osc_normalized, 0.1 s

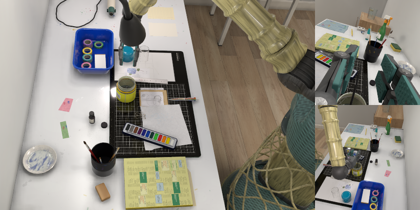R 340 -788 220, 75 62 -23, 64 -77 1, 40. Camera 1078 -145 1183, -53 -34 -78, -65 75 11

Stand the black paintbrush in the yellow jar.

done
